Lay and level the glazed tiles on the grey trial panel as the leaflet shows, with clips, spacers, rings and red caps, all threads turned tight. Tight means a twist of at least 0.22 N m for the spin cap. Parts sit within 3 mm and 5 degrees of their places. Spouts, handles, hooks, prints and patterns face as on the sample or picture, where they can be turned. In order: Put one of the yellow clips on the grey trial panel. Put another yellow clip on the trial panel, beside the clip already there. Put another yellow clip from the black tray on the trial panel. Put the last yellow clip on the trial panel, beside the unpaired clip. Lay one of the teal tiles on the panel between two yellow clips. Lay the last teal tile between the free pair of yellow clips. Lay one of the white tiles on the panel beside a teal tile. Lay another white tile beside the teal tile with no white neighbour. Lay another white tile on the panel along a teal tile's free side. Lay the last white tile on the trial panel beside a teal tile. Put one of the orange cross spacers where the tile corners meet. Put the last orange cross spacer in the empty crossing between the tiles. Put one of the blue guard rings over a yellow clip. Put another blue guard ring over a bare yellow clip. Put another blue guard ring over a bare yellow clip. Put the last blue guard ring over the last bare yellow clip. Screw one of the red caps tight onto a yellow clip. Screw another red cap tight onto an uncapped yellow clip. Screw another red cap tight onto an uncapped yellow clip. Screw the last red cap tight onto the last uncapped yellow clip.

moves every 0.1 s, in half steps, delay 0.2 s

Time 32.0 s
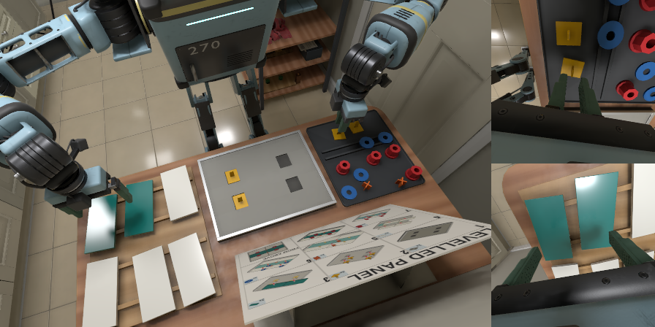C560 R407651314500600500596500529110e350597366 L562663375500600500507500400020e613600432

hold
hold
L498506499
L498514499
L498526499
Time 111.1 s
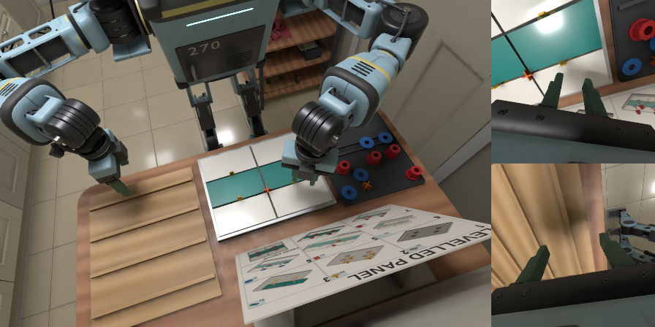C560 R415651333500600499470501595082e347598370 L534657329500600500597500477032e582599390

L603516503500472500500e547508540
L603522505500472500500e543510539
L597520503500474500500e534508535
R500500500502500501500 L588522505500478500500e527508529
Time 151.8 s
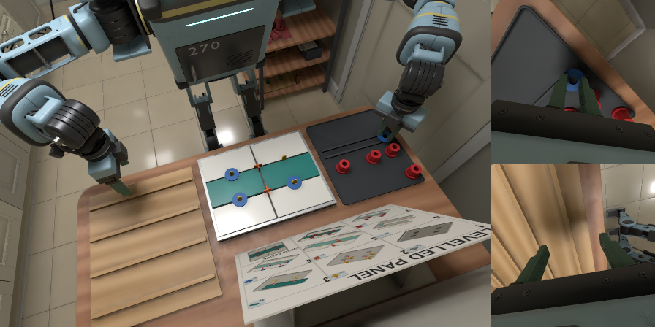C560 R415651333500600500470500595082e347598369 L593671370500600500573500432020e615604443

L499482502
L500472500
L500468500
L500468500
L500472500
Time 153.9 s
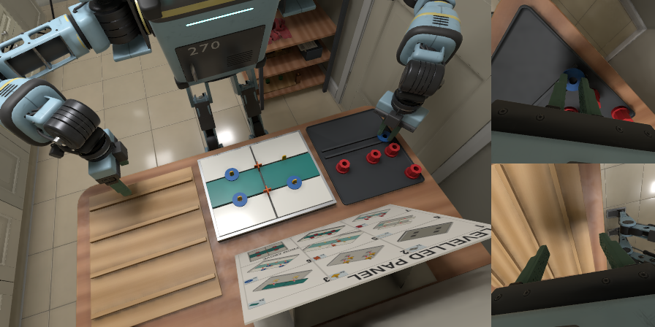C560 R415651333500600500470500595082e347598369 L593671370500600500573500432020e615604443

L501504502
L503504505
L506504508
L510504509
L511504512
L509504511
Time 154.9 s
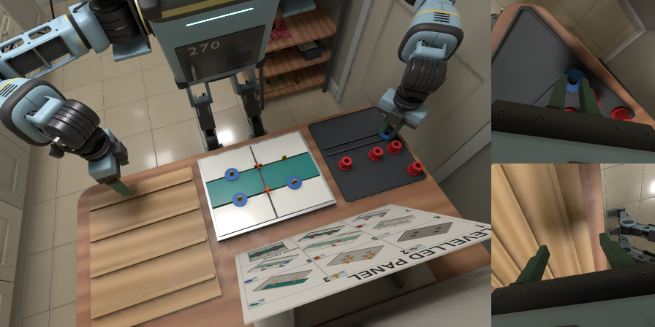C560 R415651333500600500470500595082e347598369 L595671372500600500573500432020e616603446

L508504509
L504504507
L503504505
L503502503
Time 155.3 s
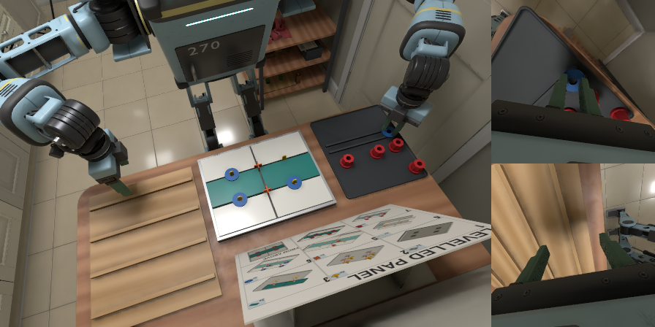C560 R415651333500600500470500595082e347598369 L597671374500600500573500432020e616603448

L501498502
L502494501500500500529
L501482498
L500474500
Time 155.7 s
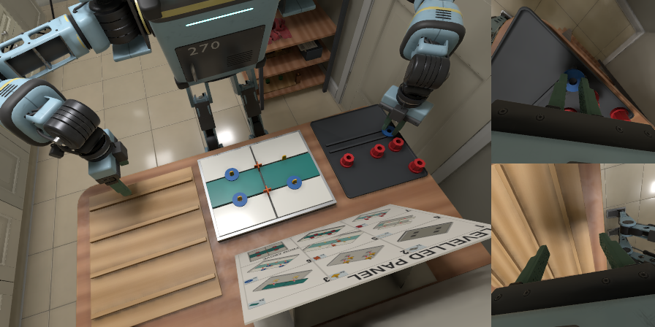C560 R415651333500600500470500595082e347598369 L598671375500600500573500432020e616603448

L498468499
L498468499
L499472498
L499482498
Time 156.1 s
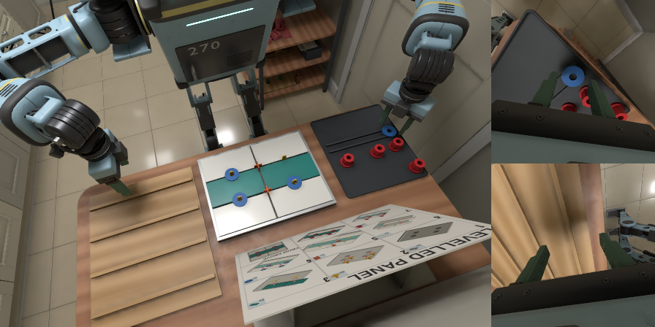C560 R415651333500600500470500595082e347598369 L598665375500600500573500432049e616602449

L498492499
L500498500
hold
hold
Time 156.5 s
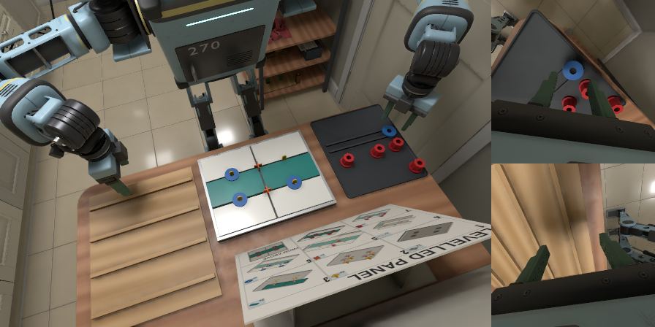C560 R415651333500600500470500595082e347598369 L597662374500600500573500432049e616601449

L500504500
L500510500
L501524502
L501536502
L500538500
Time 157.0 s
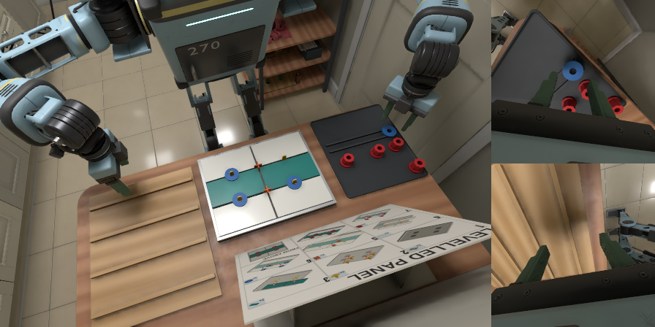C560 R415651333500600500470500595082e347598369 L597663374500600500573500432049e616602449

L500534500
L500524500
L500512500
hold
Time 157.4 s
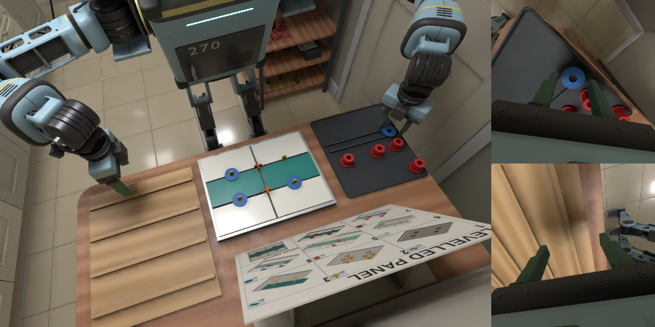C560 R415651333500600500470500595082e347598369 L598671375500600500573500432049e616604448

hold
L500500500500500500460
L500500500500500500460
L500500500500500500460
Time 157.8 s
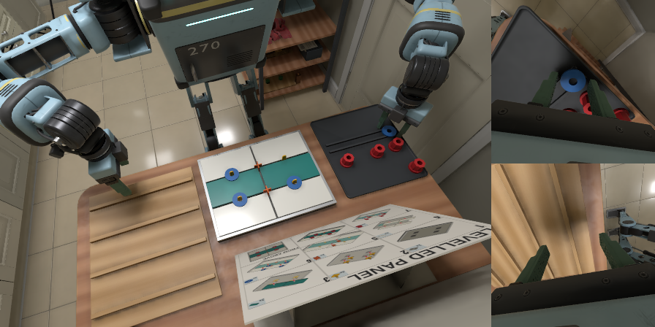C560 R415651333500600500470500595082e347598369 L597672375500600500573500432044e616604448

L500500500500500500490
L500500500500500500490
L500500500500500500490
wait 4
L500492500
L500482500
L496468499e501484502
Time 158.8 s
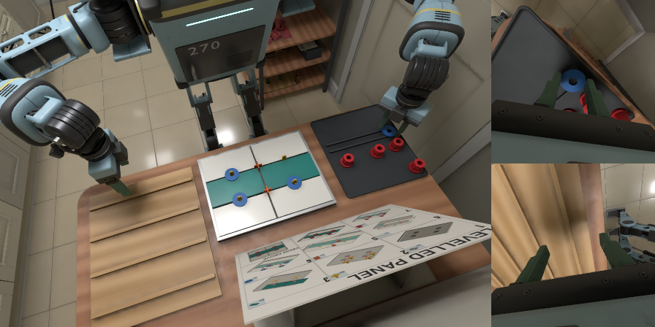C560 R415651333500600500470500595082e347598369 L597671375500600500573500432039e616604448

L488460499
L465462490
L438472482
L415482476
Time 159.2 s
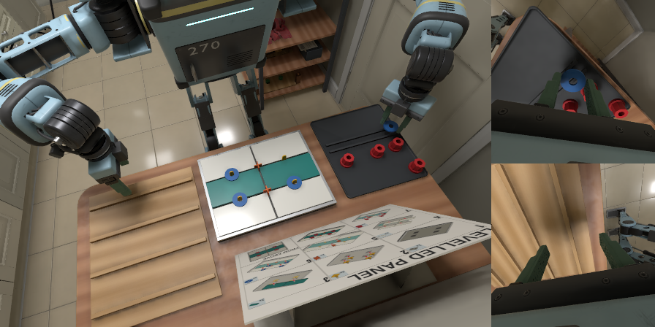C560 R415651333500600500470500595082e347598369 L594664374500600500573500432039e616601447

L401490474
L394496472e482498426
L394496470
L396496470
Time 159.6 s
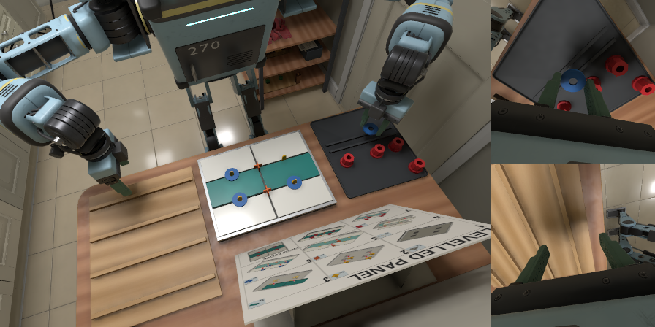C560 R415651333500600500470500595082e347598369 L577661369500600500573500432039e614602438

L394498470499500502500
L394502472
L394502472e451502417
L396502470e446498420
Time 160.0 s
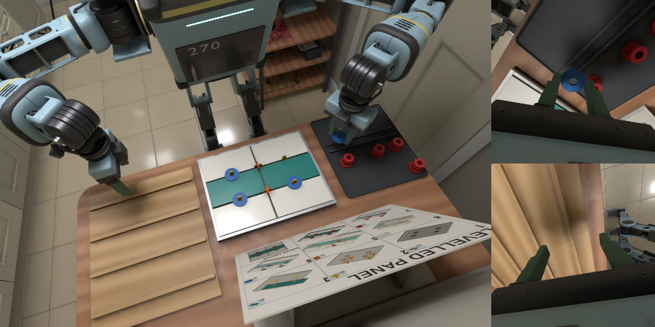C560 R415651333500600500470500595082e347598369 L554661362500600500573500432039e608602421

L396504470e436502419
L400506471e434506427
L408502473
L431502480
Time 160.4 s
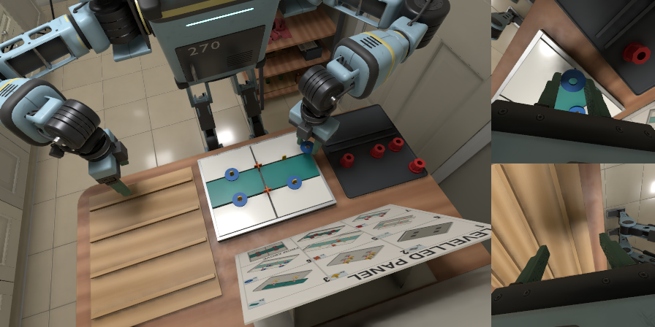C560 R415651333500600500470500595082e347598369 L529662355500600500573500432039e592603399

L456502487
L481500494
hold
hold
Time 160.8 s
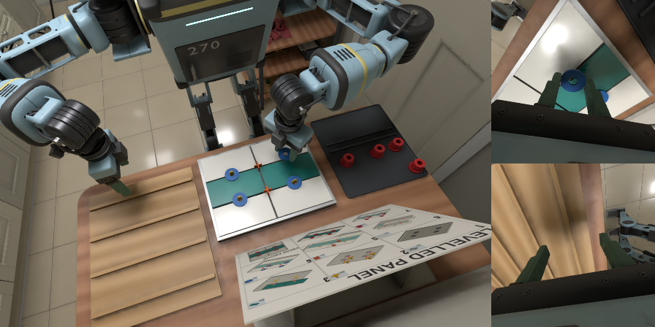C560 R415651333500600500470500595082e347598369 L518662352500600500573500432039e584604392

L500504500
L500508500
L500516500
L500522500
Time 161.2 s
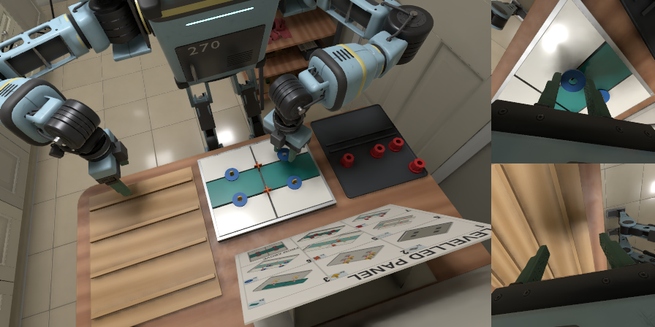C560 R415651333500600500470500595082e347598369 L518663352500600500573500432039e584604392

L500524500
L500522500
L500514500
L500508500
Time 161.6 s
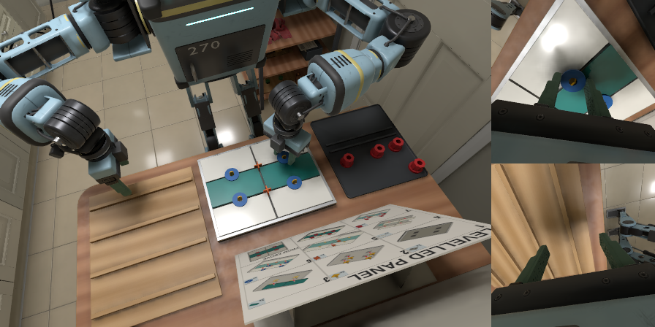C560 R415651333500600500470500595082e347598369 L519667352500600500573500432039e584607392

L500504500
hold
hold
L500500500500500500510
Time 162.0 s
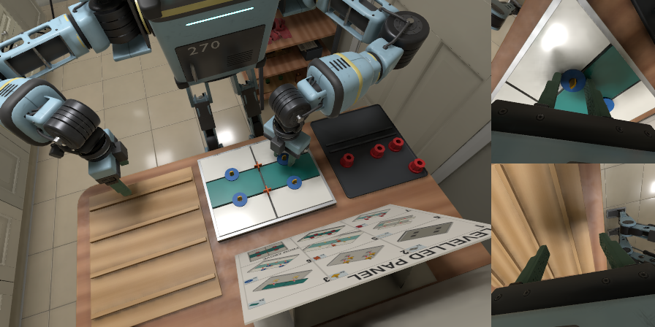C560 R415651333500600500470500595082e347598369 L519669352500600500573500432039e584608392

L500500500500500500508
hold
hold
hold
hold
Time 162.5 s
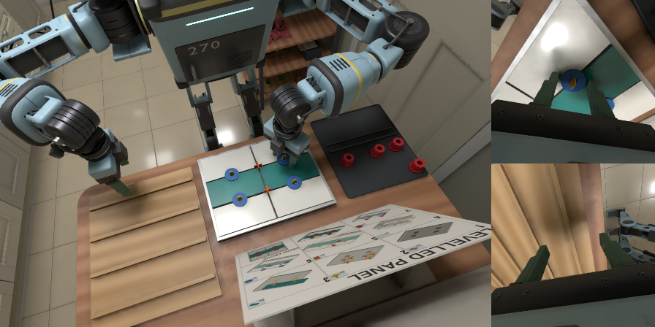C560 R415651333500600500470500595082e347598369 L519669352500600500573500432047e584608392

L500492500
L500482500
L504466501500496500500
L512456501500490500491
L534458499500474500500e523472515
L559470498502456501500e537478529
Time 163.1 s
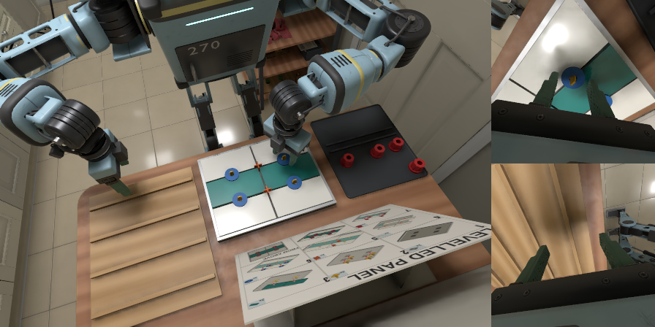C560 R415651333500600500470500595082e347598369 L519663352500600500575500433046e585604393

L585484495502438501500e551488546
L599494495500424500500
L605506497500420500500
L606514495500420500500
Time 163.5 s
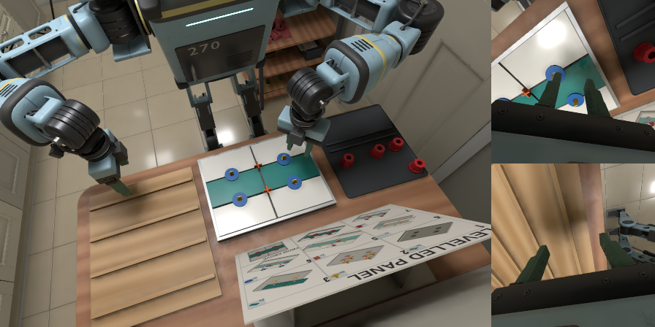C560 R415651333500600500470500595082e347598369 L533658351500600500594500465038e595601401

L599522495500424500500
L590524497500432500500
L567520498500450500500e520502531
L542512498500468500500
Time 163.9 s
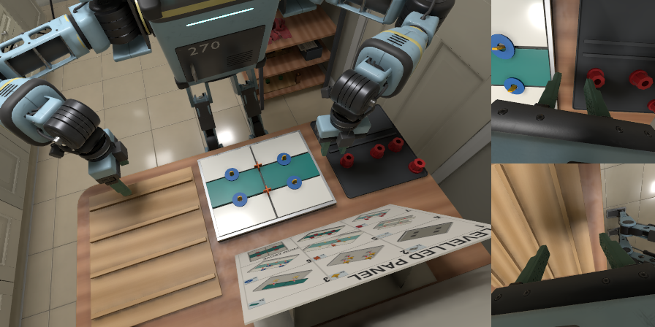C560 R415651333500600500470500595082e347598369 L555661351500600500597500522038e603604413

L520504497500484500500
hold
hold
hold
